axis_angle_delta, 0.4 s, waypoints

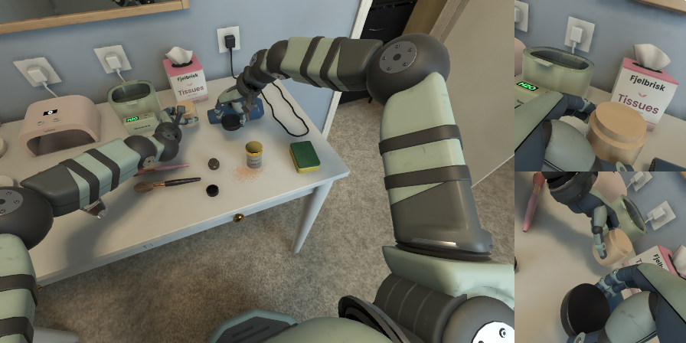R 645 -150 91, -1 0 -100, 74 68 0, 51, tips 13 6 105, 20 71 106, 5 68 105, -8 37 46. L 738 -32 72, 55 -72 -42, -79 -61 -1, 54, tips 13 -5 105, 20 -71 105, 5 -72 105, -9 -36 47. Camera 126 -28 541, 56 -22 -80, -36 -93 0

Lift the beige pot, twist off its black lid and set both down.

right position: 0.3 -0.3 -5.9; rotation: -0.05 -0.25 -0.97 1.2; gripper: 3.6; thumb: 0.1 2.0 -0.2; index: -0.1 -1.0 -0.1; middle: 0.0 -1.0 -0.2; ring: 0.0 0.0 0.0
left position: 0.1 0.0 -4.0; rotation: -0.34 -0.73 0.60 0.7; gripper: 3.9; thumb: 0.2 -2.0 -0.2; index: -0.1 1.2 -0.1; middle: 0.0 0.8 -0.1; ring: 0.0 0.0 0.0
